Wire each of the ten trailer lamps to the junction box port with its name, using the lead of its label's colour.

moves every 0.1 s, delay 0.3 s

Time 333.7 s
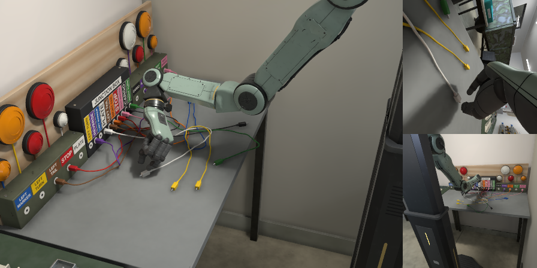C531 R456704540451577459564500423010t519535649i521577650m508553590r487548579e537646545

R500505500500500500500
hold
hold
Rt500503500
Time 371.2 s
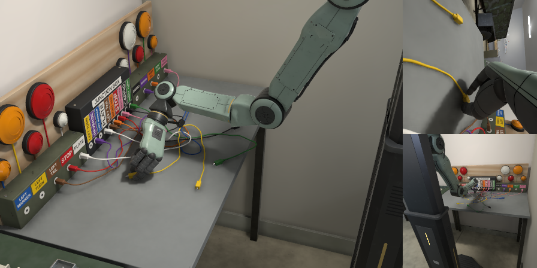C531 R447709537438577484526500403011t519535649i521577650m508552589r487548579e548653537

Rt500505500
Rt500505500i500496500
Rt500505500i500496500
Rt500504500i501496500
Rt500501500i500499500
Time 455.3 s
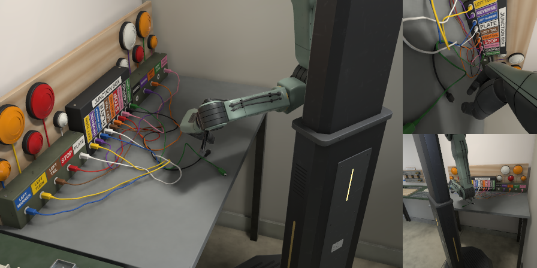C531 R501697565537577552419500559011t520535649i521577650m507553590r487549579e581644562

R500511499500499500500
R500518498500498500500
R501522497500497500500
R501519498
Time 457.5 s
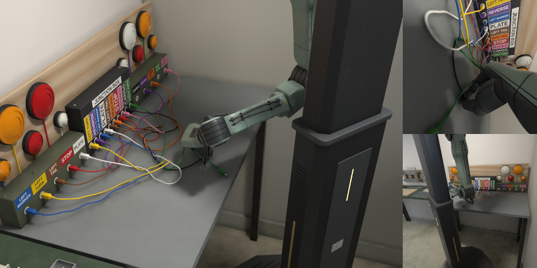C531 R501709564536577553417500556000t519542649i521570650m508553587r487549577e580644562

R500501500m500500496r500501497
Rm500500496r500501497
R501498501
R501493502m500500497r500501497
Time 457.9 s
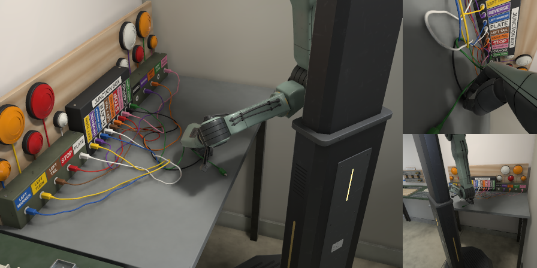C531 R501709564536577553417500556000t519543649i521570650m508553582r487549573e580644562

R502487503
R502484504i503481493m500501498
R502486503r499501499
R501491502
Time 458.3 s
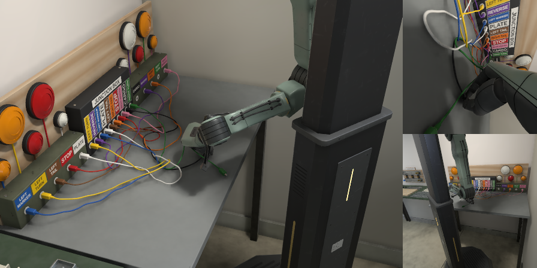C531 R501708564536577553417500556000t519543649i521570650m508553578r487550570e581644562

R501496501
R500498501
hold
R500500500
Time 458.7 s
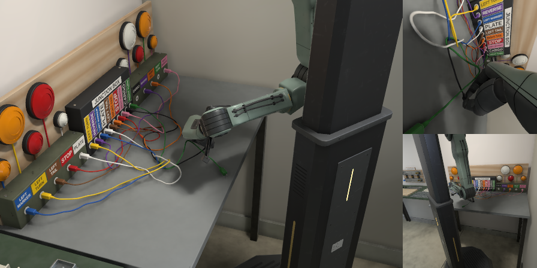C531 R502702565536577553417500556000t519543649i521570650m508554576r486551568e583643563

hold
hold
R500500500
hold
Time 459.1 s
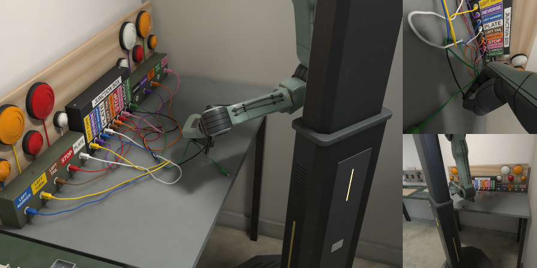C531 R502702566536577553417500556000t519543649i521570650m508554576r486551568e583643563

R499499502t503520493i504479492
R496496506t503521493
R491491513500501500500
R485486521501502500500
R479484529
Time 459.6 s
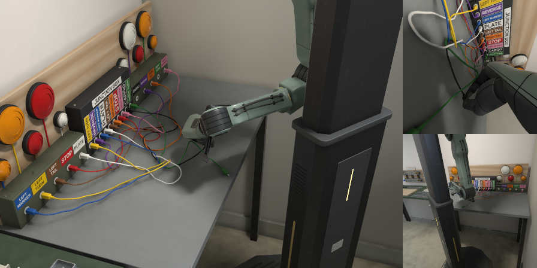C531 R502702566536577553417500556000t519543649i521570650m508554576r486551568e583643563

R473484535500500500500
R470485539500498500500
R469488540501495500500
R470492541501492501500
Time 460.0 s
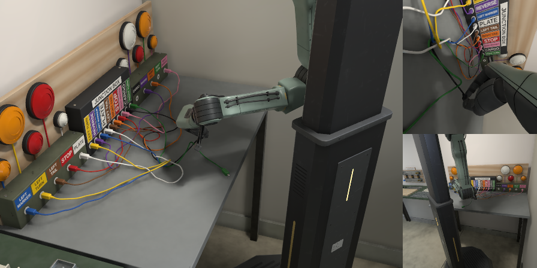C531 R496697575537576553418500558000t519543649i523570651m508554576r486551568e582644559

R474495541501491501500
R478496541501489501500
R483498542501487501500
R486499543501486501500
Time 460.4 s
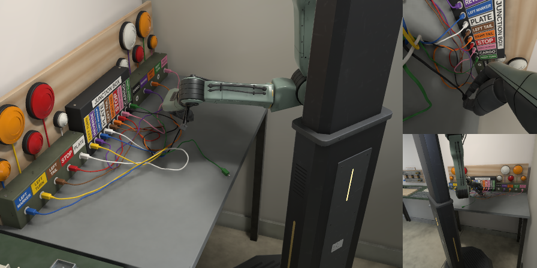C531 R484692593535576554415501553000t518543649i523570651m508554576r486551568e577645553

R488500542500485501500
R489501541500485501500t505520493
R490501539501486501500
R491501536501487501500
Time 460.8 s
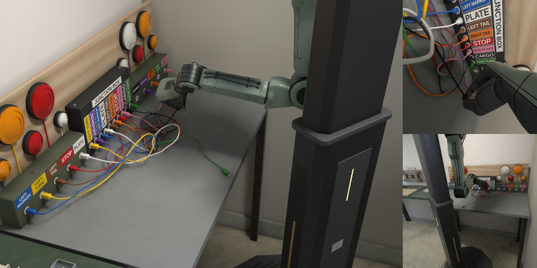C531 R476691612525576560407501537000t518543649i523570651m508554576r486551568e574645549

R492502533500488501500
R493502531500489501500
R494502530501490501500
R494503529501490500500
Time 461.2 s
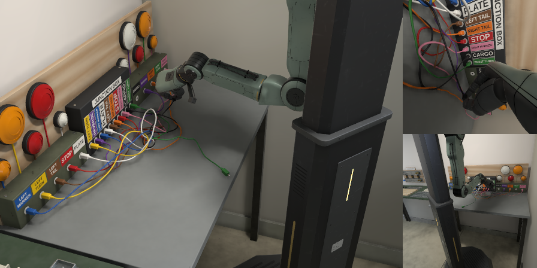C531 R472691629512576563402501518000t519543649i523570651m508554576r486551568e570645548

R494503528500490500500
R494502529500490500500
R494503530500491500500
R495503528500491500500
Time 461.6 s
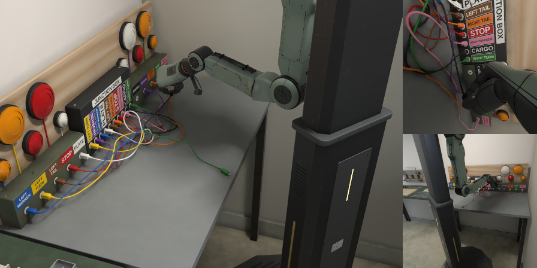C531 R469692642502576565400501502000t521543649i523570651m508554576r486551568e563646552

R495502525500492500500
R496502521500493500500
R498501515500495500500
R499500508t499519493
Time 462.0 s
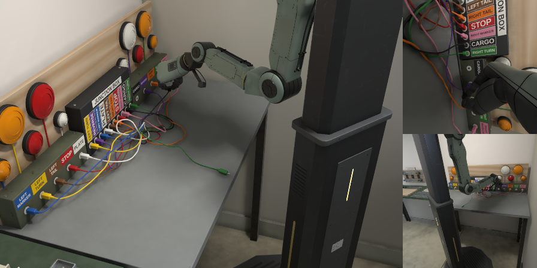C531 R466694654492576564401501488000t522543649i523570651m508554576r486551568e556645560

hold
R499500501
hold
hold
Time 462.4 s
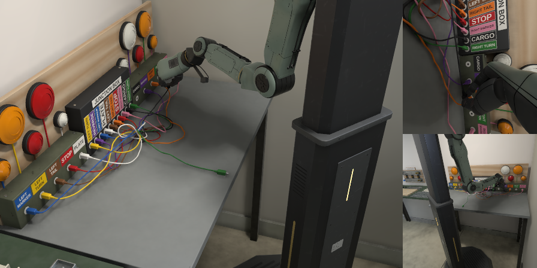C531 R465694660488576564402500480000t522543649i523570651m508554576r486551568e553644565

hold
R500500498500498500500
R499501496500495500500
R497501493500491500500
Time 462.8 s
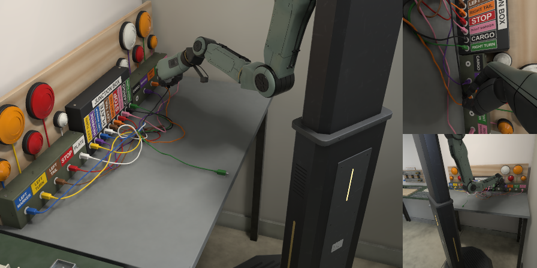C531 R465694661488576564402501481000t521543649i523570651m508554576r486551568e553644566

R496501490500487500500
R495501488499484500500
R494501486499482500500
R494501485499481500500
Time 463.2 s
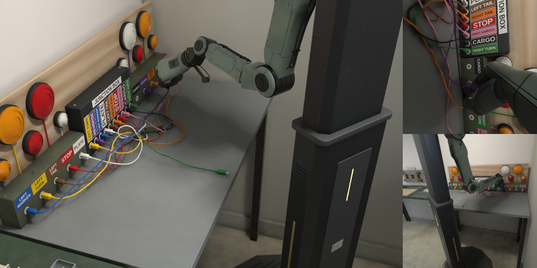C531 R464694659483576563404501473000t520543649i523570651m508554576r486551568e553644566

R494502485499481500500
R492502487499482500500
R491502488499482500500
R489502491499481500500
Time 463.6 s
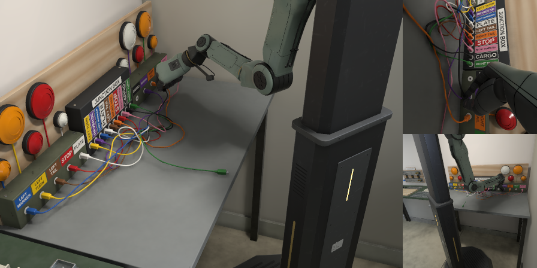C531 R460695653468576556414500449000t519544648i523570651m508554576r486551568e552644569

R487502494500481500500
R486502495500481500500t504518494
R486502496499481500500
R487502497499483500500
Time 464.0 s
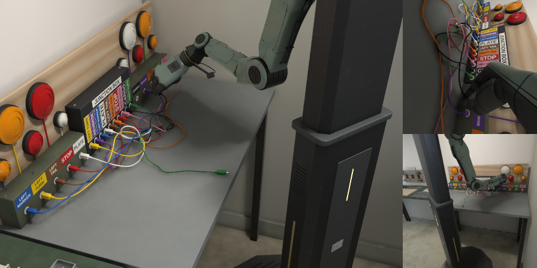C531 R456695647453576544431500427000t519544648i523570651m508554576r486551568e548642575

R490504497500485499500
R491507497500488499500
R492509499499491500500
R493508500
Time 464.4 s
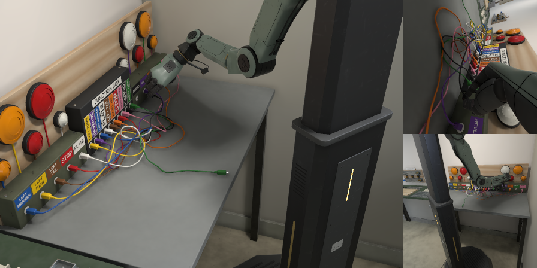C531 R449696645442576530454500411000t519543649i523570651m508554576r486551568e540637586

R495506501
R497504501
hold
hold
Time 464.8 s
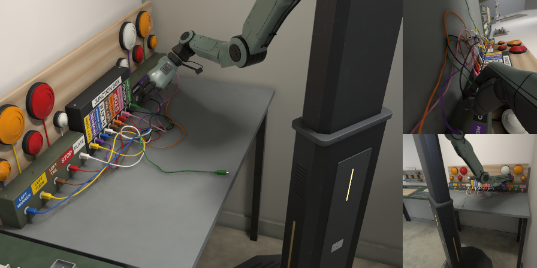C531 R445700644439576521466499406000t519543649i523570651m508554576r486551568e534632594

hold
R498500500
R495500501501500499500
R493500502
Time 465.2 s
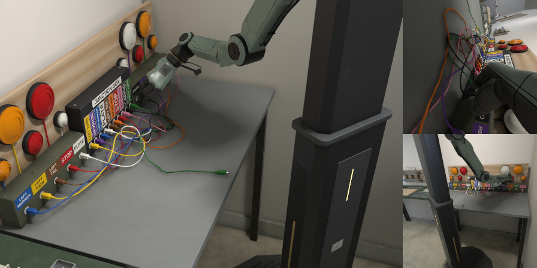C531 R445701644439576522466499406000t519543649i523570651m508554576r486551568e534632595

R493500502
R494500502
R496500502
R496500502
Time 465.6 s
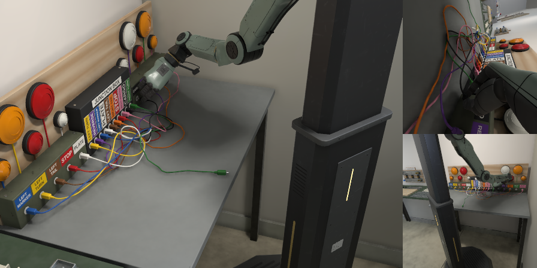C531 R442701645440577522466500406000t519543649i523570651m508554576r486551568e532631595

R495501502
R495501503
R494501503
hold
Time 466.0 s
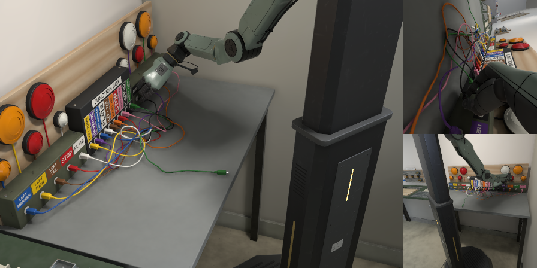C531 R441701645440577522466500406000t520543649i523570651m508554576r486551568e531629597

hold
hold
R496501502
R498501501
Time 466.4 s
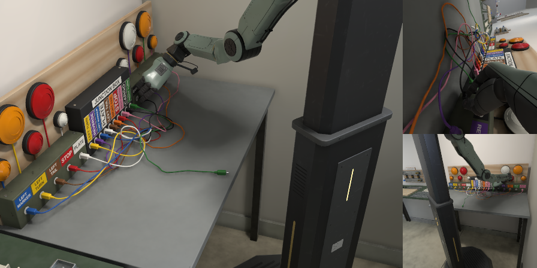C531 R441701645440577522466500406000t521543649i523570651m508554576r486551568e530629597

R501501501
R504501500
R505500499
R505500498
R503499499
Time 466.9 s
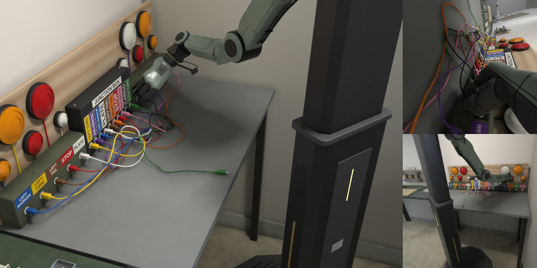C531 R442701645440577522466501406000t520543649i523570651m508554576r486551568e531630596

Rt504519494
hold
hold
hold
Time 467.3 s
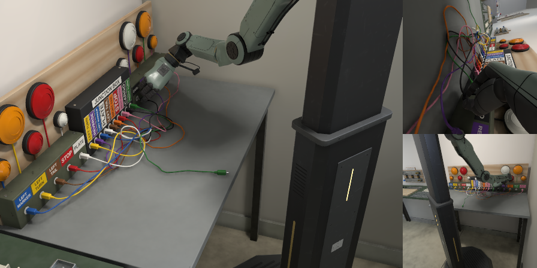C531 R443701645440577522466501406000t520543649i523570651m508554576r486551568e532631595

R499501500500501500500
R498503500500502501500
R496503501500502501500
R495502501
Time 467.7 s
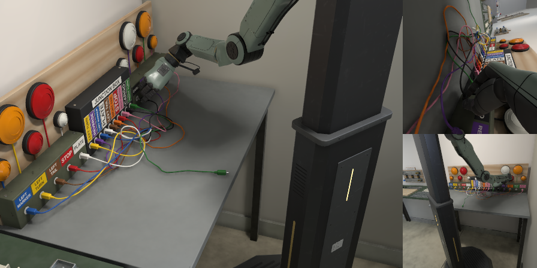C531 R443701645440577522466500406000t520543649i523570651m508554576r486551568e532631595

R495500501
R496499502
R496499502
R495499502
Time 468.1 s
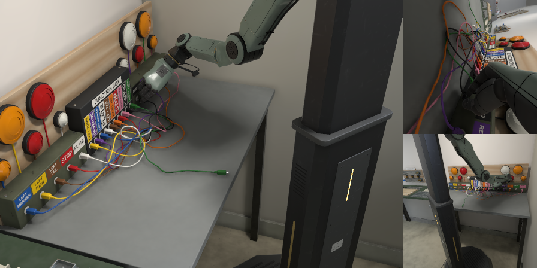C531 R442702645440576523464500407000t520543649i523570651m508554576r486551568e532631595

R494499502
hold
R496500502
hold
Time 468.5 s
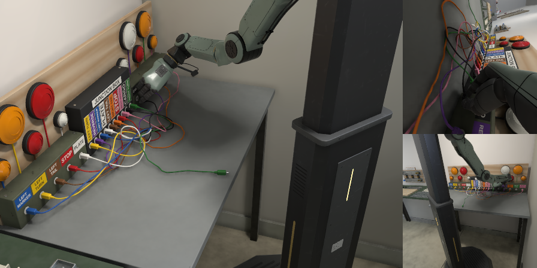C531 R441702645440577523464500407000t522543649i523570651m508554576r486551568e531630596

hold
hold
Rt499519494
R496499502t499524491i503474489
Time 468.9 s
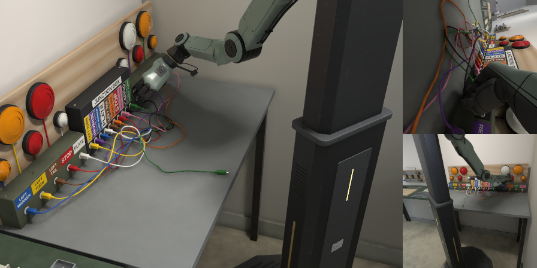C531 R441702645440577523464500407000t523543649i523570651m508554576r486551568e531630596

Rt499525490i503473488
R495500502
R495500502i499472488
R494499503
